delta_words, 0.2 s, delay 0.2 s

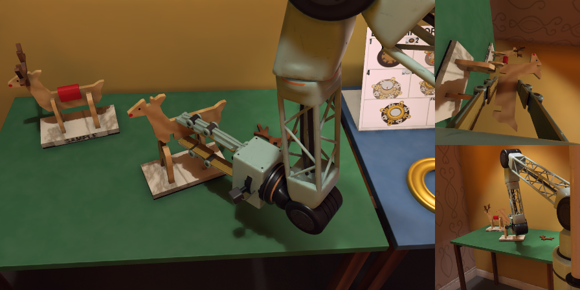R -62 671 662, -76 6 64, -2 -100 7, 59. Camera 856, 1 73 68, 100 -1 0

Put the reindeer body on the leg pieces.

R left 3 down 11 away 7 tipaway 4 cw 1 tipleft 1 close 9
